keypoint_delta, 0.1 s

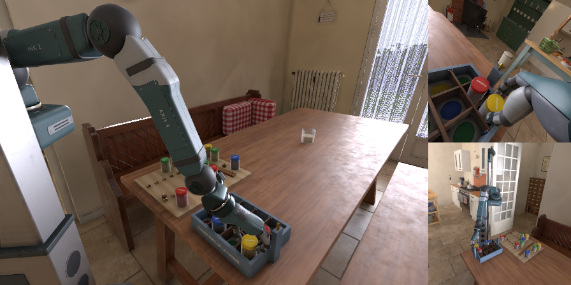R 87 482 443, 9 98 18, 89 0 -45, 39, tips 16 19 125, 24 74 125, 6 73 125. Base. Camera 1303, -1 39 92, 100 2 0

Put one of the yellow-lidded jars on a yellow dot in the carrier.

R499502500504500499496500503t500499500i500501500m500501500 B500500500
